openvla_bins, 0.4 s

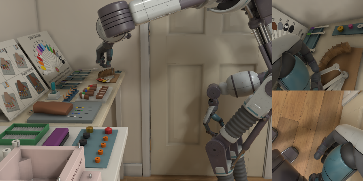R 499 250 1807, 60 80 -2, -71 54 46, 37, tips 21 29 153, 30 87 155, 6 87 154. L -179 -127 1693, -4 97 25, 66 21 -72, 0, tips 24 -46 133, 27 -70 136, 9 -54 86. Base. Camera 1204, -2 -96 -28

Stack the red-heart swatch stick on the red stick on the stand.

128 128 128 128 128 128 79 128 128 128 128 128 128 128 128 128 128 130 128 128 128 128 0 128 128 128 128 128 128 128 128 128 128 128 128
